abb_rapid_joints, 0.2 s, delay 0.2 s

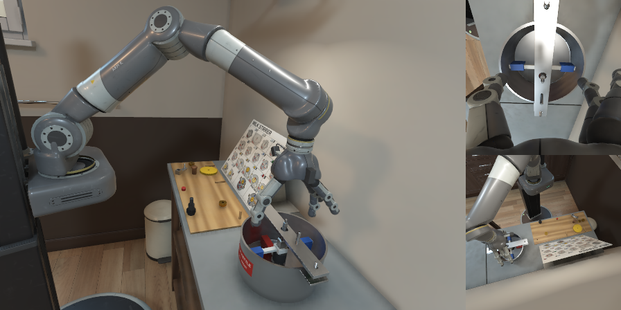R joints 19 42 -44 83 8 79 -73, 478 -456 173, 1 1 -100, 96 -29 1, 141, tips 0 -83 177, 30 124 157, 0 81 178, -30 124 157. Torso joints 778. Camera 24 -788 525, 58 73 -36, 80 -59 9
MoveAbsJ [19.3,41.8,-43.8,83.5,8.4,79.1,-73.4], vmax, fine, tool0;
g_MoveTo 140.8;
Set_thumb [0.0,-83.5,176.6];
Set_index [30.3,124.4,156.7];
Set_middle [0.0,80.7,178.5];
Set_ring [-30.3,124.4,156.7];
Set_torso [778.2];

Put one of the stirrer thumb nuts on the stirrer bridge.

MoveAbsJ [6.3,33.5,-45.9,95.5,6.8,73.7,-64.9], vmax, fine, tool0;
g_MoveTo 113.9;
Set_thumb [0.0,-71.9,176.1];
Set_index [30.3,124.7,156.3];
Set_middle [0.0,63.3,178.4];
Set_ring [-30.3,124.0,157.1];
